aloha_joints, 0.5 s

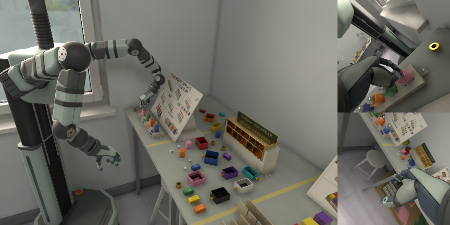R joints 118 10 -30 127 -57 18 -76, 384 -239 100, 0 -1 -100, 74 68 -1, 48, tips 13 9 105, 20 69 105, 6 70 105, -8 33 55. L joints 102 15 -33 73 -66 -54 -126, 394 349 77, 0 -1 -100, 79 61 -1, 0, tips 21 -37 101, 22 -53 106, 1 -44 102, -9 -35 48. Torso joints 817. Base. Camera 710 -904 708, -11 88 -46, 99 14 2
[1.780, 0.259, -0.583, 1.279, -1.160, -0.938, -2.202, 0.00, 0.021, -0.037, 0.101, 0.022, -0.053, 0.106, 0.001, -0.044, 0.102, -0.009, -0.035, 0.048, 2.068, 0.172, -0.521, 2.221, -1.002, 0.318, -1.332, 0.59, 0.013, 0.009, 0.105, 0.020, 0.069, 0.105, 0.006, 0.070, 0.105, -0.008, 0.033, 0.055, 0.817, 0.000, 0.000, 0.000]

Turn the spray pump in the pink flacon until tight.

[1.766, 0.201, -0.625, 1.274, -1.173, -0.948, -2.275, 0.00, 0.016, -0.048, 0.096, 0.018, -0.041, 0.101, 0.005, -0.043, 0.102, -0.009, -0.036, 0.047, 2.067, 0.173, -0.521, 2.221, -1.003, 0.318, -1.334, 0.60, 0.013, 0.009, 0.105, 0.020, 0.068, 0.105, 0.006, 0.070, 0.105, -0.008, 0.034, 0.055, 0.817, 0.000, 0.000, 0.000]
